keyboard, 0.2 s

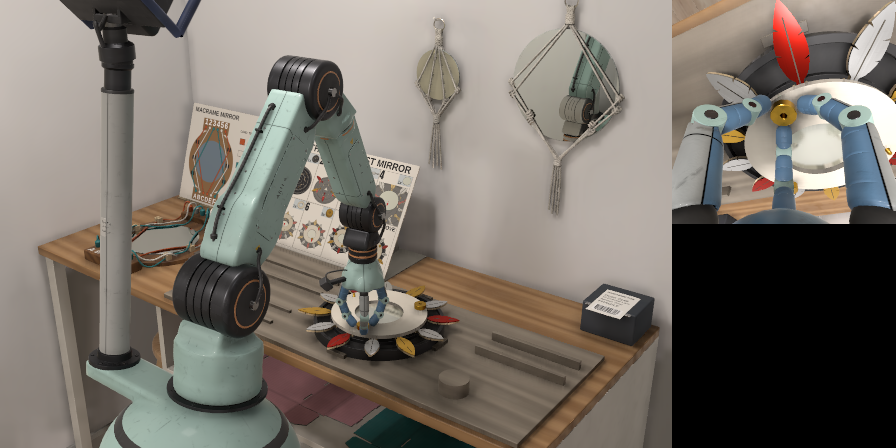R 43 881 1590, 0 100 0, -3 0 100, 30, tips 0 -23 147, 20 12 147, -20 12 147. Base. Camera 950, -1 38 92, 100 2 0

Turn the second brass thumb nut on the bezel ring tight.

> s1 q24
